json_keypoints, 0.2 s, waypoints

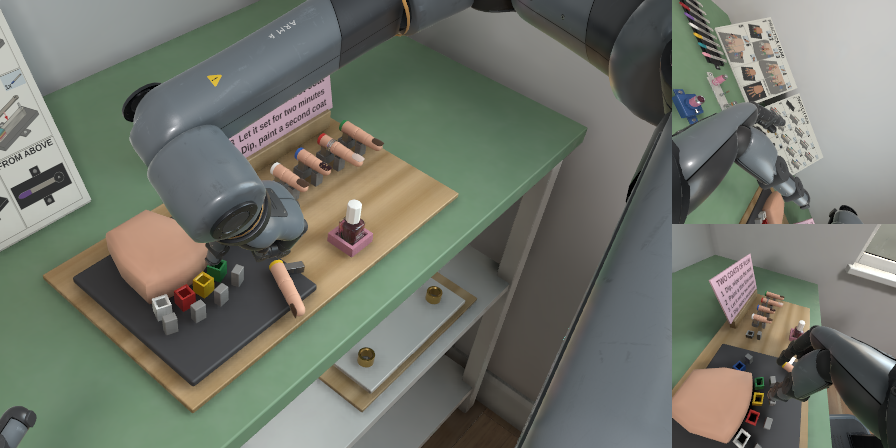R 474 -203 99, 38 -3 -93, -36 -93 -11, 22, tips 17 20 127, 26 74 128, 6 44 74, -13 41 66. L 441 168 267, 48 -86 15, -86 -43 28, 96, tips 17 13 122, 29 -106 123, 6 -107 125, -18 -107 121. Base. Camera 133 280 702, 31 -65 -69, -87 -49 8
{"right": {"points": [428.4, -199.8, 210.0, 481.1, -184.0, 101.4, 466.2, -222.9, 96.6], "thumb": [16.7, 20.4, 127.0], "index": [25.9, 73.8, 128.3], "middle": [5.6, 43.9, 73.5], "ring": [-13.2, 40.6, 65.6]}, "left": {"points": [383.7, 271.9, 249.1, 391.7, 143.2, 282.8, 491.3, 193.2, 250.5], "thumb": [16.8, 12.6, 122.0], "index": [29.1, -106.0, 123.5], "middle": [5.6, -106.9, 124.6], "ring": [-18.0, -107.0, 121.0]}, "base": [0.0, 0.0, 0.000]}

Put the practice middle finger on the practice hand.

{"right": {"points": [436.3, -207.4, 214.6, 480.6, -165.8, 102.9, 459.0, -246.4, 95.7], "thumb": [16.9, -8.4, 122.9], "index": [28.4, 100.2, 124.8], "middle": [5.6, 44.0, 74.4], "ring": [-13.2, 40.6, 66.6]}, "left": {"points": [383.5, 271.7, 249.3, 391.5, 143.0, 282.9, 491.1, 193.1, 250.7]}}
